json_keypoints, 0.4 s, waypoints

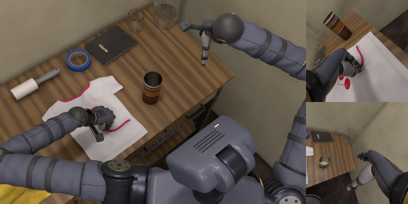R 491 10 446, 0 0 -100, 100 0 0, 96, tips 15 -12 123, 21 106 124, 4 106 125, -13 107 122, -28 104 102. L 386 314 17, 0 0 -100, -71 70 0, 0, tips 15 -38 125, 16 -57 127, 6 -44 73, -10 -40 65, -21 -39 59. Camera -178 184 1200, 51 -4 -86, 7 -99 9
{"right": {"points": [491.4, 9.8, 566.4, 433.4, 10.0, 446.5, 549.4, 9.8, 446.4], "thumb": [14.9, -12.0, 123.1], "index": [21.1, 105.6, 124.2], "middle": [3.9, 106.3, 125.3], "ring": [-12.6, 106.7, 121.6], "little": [-28.2, 104.3, 102.2]}, "left": {"points": [385.9, 313.9, 136.6, 378.7, 321.2, 16.6, 392.9, 307.1, 16.6], "thumb": [15.1, -37.8, 125.4], "index": [15.7, -57.0, 126.5], "middle": [6.4, -43.7, 73.4], "ring": [-9.9, -40.1, 65.3], "little": [-21.5, -39.0, 58.6]}}

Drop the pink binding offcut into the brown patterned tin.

{"right": {"points": [491.6, 9.8, 566.5, 433.6, 9.9, 446.5, 549.6, 9.7, 446.5]}, "left": {"points": [386.4, 313.7, 166.6, 378.7, 321.1, 46.7, 393.0, 307.0, 46.6], "thumb": [16.0, -54.1, 119.8], "index": [18.7, -40.5, 120.8], "middle": [6.4, -43.7, 69.2], "ring": [-9.9, -40.0, 61.1], "little": [-20.5, -40.0, 55.6]}}
